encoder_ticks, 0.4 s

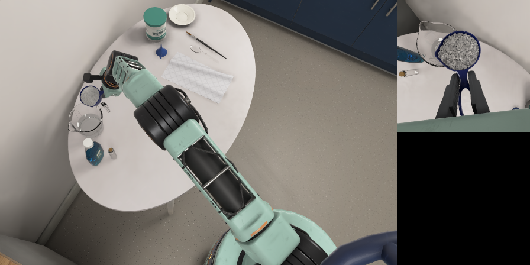R joints 20 71 -15 63 54 38 71, 741 -291 173, 41 13 -90, 66 -72 20, 16. Torso joints 293. Camera 244 122 1267, 11 -37 -92, -89 -44 7
2273,2857,1875,2768,2666,2482,2854,16,293

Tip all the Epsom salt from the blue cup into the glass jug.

2260,2851,1870,2775,2654,2456,2826,0,293
